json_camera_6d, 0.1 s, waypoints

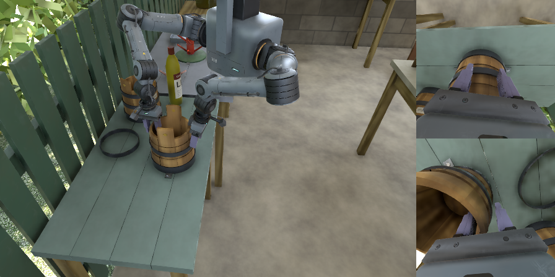R -243 -39 1291, 6 76 65, -94 -17 29, 42. L -52 6 1243, -20 69 70, -33 62 -71, 55. Base. Camera 970, -1 -75 -66
{"right": {"position": [-0.243, -0.039, 1.291], "rotation": [-0.330, 0.625, -0.707, -0.942, -0.172, 0.288], "gripper": 0.042}, "left": {"position": [-0.052, 0.006, 1.243], "rotation": [0.924, 0.370, -0.100, -0.327, 0.624, -0.710], "gripper": 0.055}, "base": [0.000, 0.000, 0.000]}

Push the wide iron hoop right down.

{"right": {"position": [-0.235, -0.038, 1.288], "rotation": [-0.330, 0.626, -0.706, -0.934, -0.110, 0.339], "gripper": 0.042}, "left": {"position": [-0.059, 0.006, 1.245], "rotation": [0.921, 0.380, -0.090, -0.327, 0.624, -0.710], "gripper": 0.055}, "base": [0.000, 0.000, 0.000]}
